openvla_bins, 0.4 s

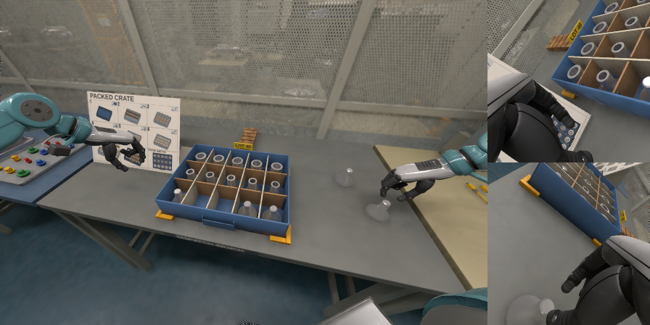R 442 98 481, 0 75 66, -93 -24 28, 14, tips 15 26 124, 15 68 126, 6 44 74. L -342 2 501, 0 75 66, -63 51 -58, 20, tips 15 -22 124, 15 -71 125, 7 -43 74. Base. Head -18 41. Camera 1350, 0 -75 -66

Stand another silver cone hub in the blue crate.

128 137 136 128 128 128 52 128 125 128 128 131 127 128 128 128 128 128 128 128 128 128 52 128 128 128 128 128 128 128 128 128 128 128 128 128 128
